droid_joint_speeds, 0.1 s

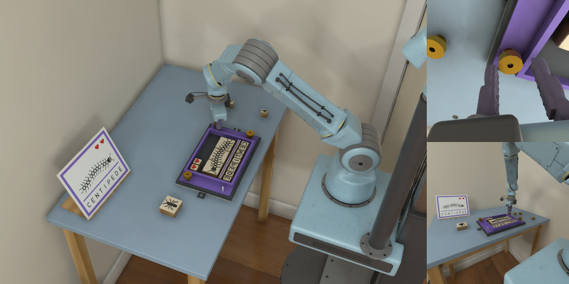R joints -15 47 -40 107 30 50 85, 549 -110 58, 0 0 -100, -53 85 0, 35. Torso joints 461. Base. Camera 35 1140 1331, 27 -64 -72, -92 -39 0

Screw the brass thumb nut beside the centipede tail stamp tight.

[0.36, -0.18, 0.43, -0.04, -0.39, -0.19, -1.21, 0.52, 0.000, 0.000, 0.000, 0.00]
